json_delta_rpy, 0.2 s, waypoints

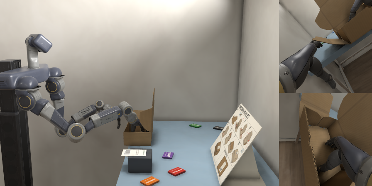R 636 14 865, 2 0 -100, 67 75 2, 95, tips 14 -9 124, 20 98 125, 3 104 124, -13 99 121, -28 100 105. L 545 284 871, 53 -9 -84, -83 14 -54, 96, tips 15 29 112, 21 -124 111, 4 -127 110, -12 -127 108, -30 -122 87. Base. Camera 728 -1708 1486, -5 98 -20, 100 5 -1

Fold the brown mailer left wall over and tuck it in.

{"right": {"position": {"x": -4.6, "y": -2.5, "z": -25.1}, "rotation": {"roll": -0.5, "pitch": 1.4, "yaw": 0.3}, "grip": 0.83, "thumb": {"thumb_x": 1.0, "thumb_y": 7.0, "thumb_z": 2.0}, "index": {"index_x": 1.0, "index_y": -1.0, "index_z": 1.0}, "middle": {"middle_x": 1.0, "middle_y": -3.0, "middle_z": 1.9}, "ring": {"ring_x": 0.0, "ring_y": 0.2, "ring_z": 0.0}, "little": {"little_x": 0.1, "little_y": 0.5, "little_z": 0.8}}, "left": {"position": {"x": 9.1, "y": -11.2, "z": 30.5}, "rotation": {"roll": 0.0, "pitch": 0.5, "yaw": -4.5}, "thumb": {"thumb_x": 1.0, "thumb_y": -22.0, "thumb_z": 10.0}, "index": {"index_x": 0.0, "index_y": 11.0, "index_z": 5.0}, "middle": {"middle_x": 0.0, "middle_y": 7.0, "middle_z": 3.0}, "ring": {"ring_x": 0.0, "ring_y": 3.3, "ring_z": 2.7}, "little": {"little_x": 0.9, "little_y": 1.8, "little_z": 2.7}}, "base": {"forward": 0.0, "left": -0.1, "turn_left": 0.0}}
